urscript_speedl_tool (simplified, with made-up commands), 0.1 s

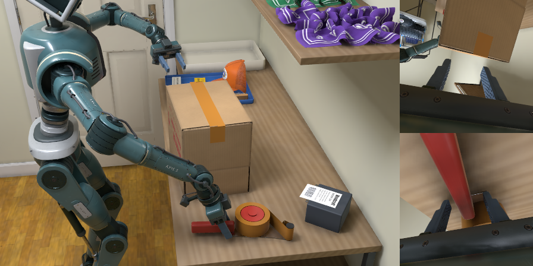R 68 1001 1070, 38 92 2, -4 -1 100, 60. L -103 712 1629, 42 34 -84, 89 2 45, 56. Base. Camera 1828, -1 53 85, 100 1 0

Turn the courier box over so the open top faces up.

right: speedl(in_tool([-0.001, 0.001, -0.027, 0.00, 0.00, 0.00]), a=5)
right: rq_move(116)
left: speedl(in_tool([0.000, 0.000, 0.000, 0.00, 0.00, 0.00]), a=5)
left: rq_move(125)
set_base([0.000, 0.000, 0.00])
